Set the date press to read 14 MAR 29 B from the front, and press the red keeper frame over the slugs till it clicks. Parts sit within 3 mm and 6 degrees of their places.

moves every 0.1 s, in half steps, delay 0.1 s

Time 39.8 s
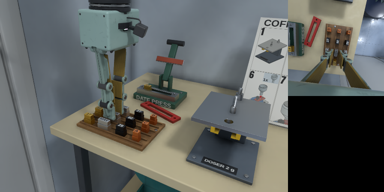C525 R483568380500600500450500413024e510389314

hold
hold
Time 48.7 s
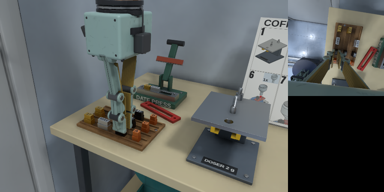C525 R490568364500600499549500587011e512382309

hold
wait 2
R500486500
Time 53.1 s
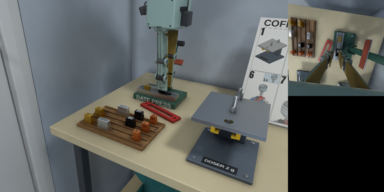C525 R518560408500600500550500587024e534394325

R480496403
R478500395
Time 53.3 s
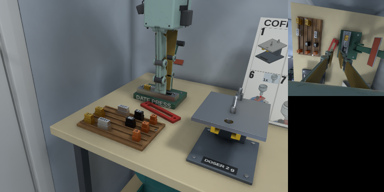C525 R516560401500600501550499587024e533391322

R480500396
R482502407
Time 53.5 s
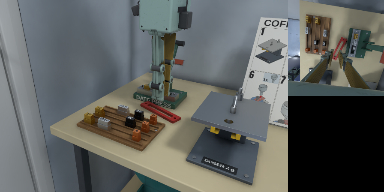C525 R513560387500600502550498587024e530382315

R484506422
R491516454
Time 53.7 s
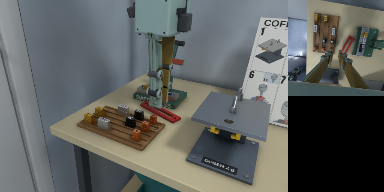C525 R512561378500600502550498587024e528379312

R495522481
R499518497
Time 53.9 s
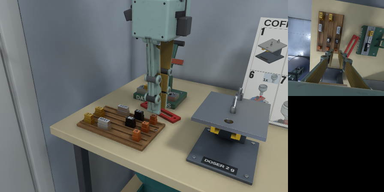C525 R511563376500600501550499587024e527379313

R501506498
hold
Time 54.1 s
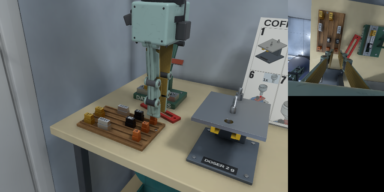C525 R511564376500600500550500587024e527380313

hold
R499510502
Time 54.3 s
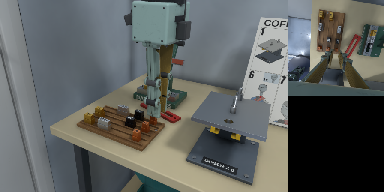C525 R511564376500600500550500587024e527380313

R499518502
R499522502
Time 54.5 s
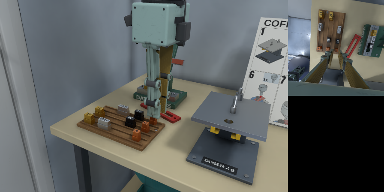C525 R511566376500600500550500587024e527382314

R500516500
R500510500
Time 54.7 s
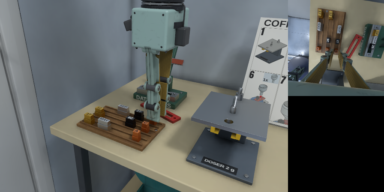C525 R511568376500600500550500587024e527383315

R500506500
hold
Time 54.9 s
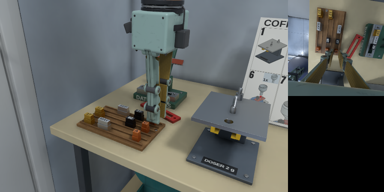C525 R511568376500600500550500587024e527384316

R500502500500500500476
hold
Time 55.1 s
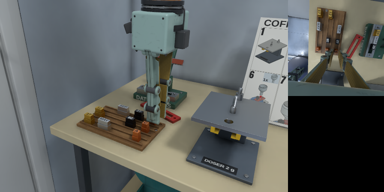C525 R511568376500600500550500587024e527384316

hold
hold
